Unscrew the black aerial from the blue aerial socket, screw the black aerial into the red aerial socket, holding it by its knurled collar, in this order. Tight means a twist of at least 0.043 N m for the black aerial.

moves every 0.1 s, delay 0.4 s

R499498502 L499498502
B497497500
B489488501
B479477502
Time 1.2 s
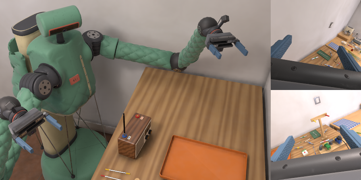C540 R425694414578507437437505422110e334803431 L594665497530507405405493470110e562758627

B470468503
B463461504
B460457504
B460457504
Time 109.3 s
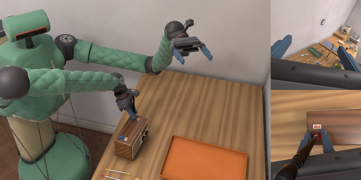C540 R497766516543590494486500401024e393656445 L557665488531507405406493468110e522758617

R498499502500460500500
R499498502501461500500e506549477
R498499502501460500500
R498499503500459500500
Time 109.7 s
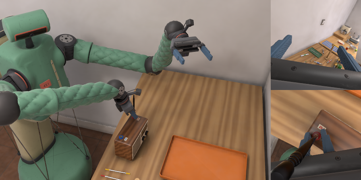C540 R497766516539590518542500409024e386670430 L557665488531507405406493468110e522758617

R497499502500456500500e522545492
R497499502500453500500
R497499502500450500500e532534505
R497499502500449500500
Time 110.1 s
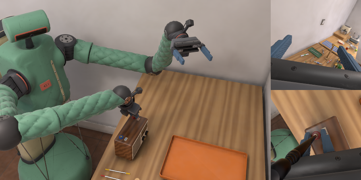C540 R496766517523590537585500447024e386688420 L557665488531507405406493468110e522758617

R498499501500449500500e538522516
R497499500500448500500
R497498500500450500500e538512522
R497499500500449500500
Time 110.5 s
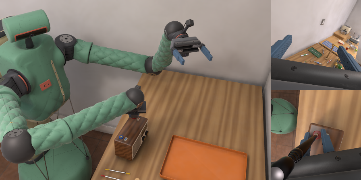C540 R495766517495590543599500512024e395703418 L557665488531507405406493468110e522758617

R498498500500449500500e536507525
R498500499499449500500e532503525
R499499499499456500500e525487525
R499499499499468500500e517485520
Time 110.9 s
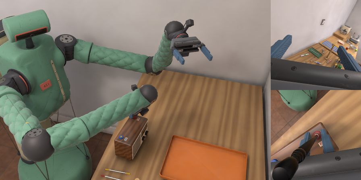C540 R494766516467590529565500576024e409709425 L557665488531507405406493468110e522758617

R499497499499481499500
hold
R499499499500498500500
hold
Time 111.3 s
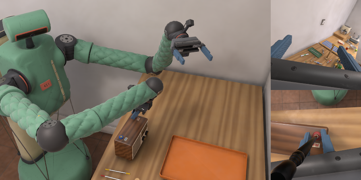C540 R494766516456590503505499600024e420708434 L557665488531507405406493468110e522758617

hold
R499499500500500500475
hold
hold
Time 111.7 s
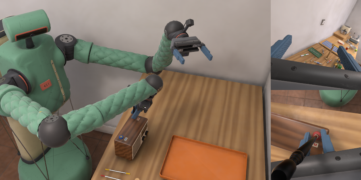C540 R494766516456590497493500600024e421705436 L557665488531507405406493468110e522758617

R498499500500502499500
R498499500500509499500
R498499501500517500500
R499499501500527500500e493503493
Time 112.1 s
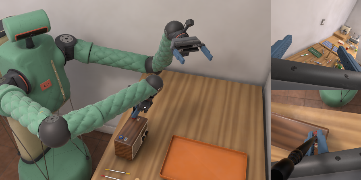C540 R494766516456590497493500600009e422705436 L557665488531507405406493468110e522758617

R499499501499535500500
R499499501499538500500e485502487
R499499501500538500500
R499499501500539500500e482500486
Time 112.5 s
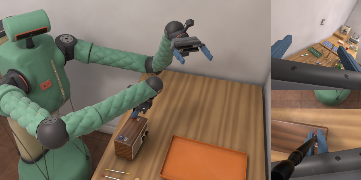C540 R494766516456590504509500600008e420706435 L557665488531507405406493468110e522758617

R500499501500539500500
R500499501500539500500e480496487
R500498501499538501500
R500498501499539501500
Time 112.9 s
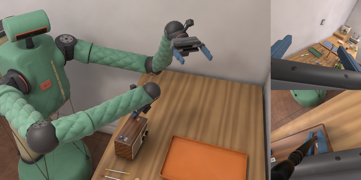C540 R494766517465590526559500581008e413705429 L557665488531507405405493468110e522758617

R501498501500539500500e479489492
R501498500500538500500
R501499500500539500500
R501498500499539500500e484476501
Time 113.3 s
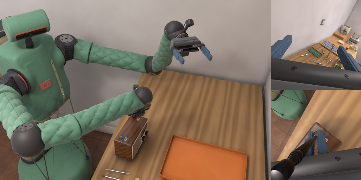C540 R495766517483590541593500538008e403701423 L557665488531507405405493468110e522757617

R501498499499539501500
R501498499500539501500e490463513
R500499499500538500500
R500499499499540500500
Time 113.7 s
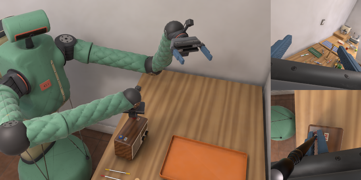C540 R496766517508590544599500484008e392695420 L557665488531507405405493468110e522758617

R500498498499539501500
R500498498499538501500e507445544
R500499498500539501500
R500499498499539500500
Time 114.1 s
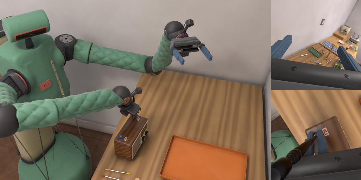C540 R496766517530589533575500434008e386678424 L557665488531507405405493468110e522758617

R499499498499539500500e517462552
R499499498500539501500e520486529
R499499497500539500500e523510505
R499499497500539500500e527524492
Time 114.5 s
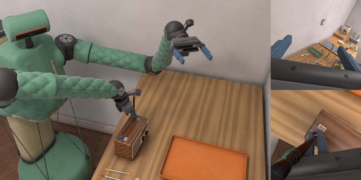C540 R497766516542590514529501404008e385655441 L557665488531507405405493468110e522758617

R498499498500539500500e529521498
R498499498500538500500
R498498499500538500500
R498498499500538500500e526494532
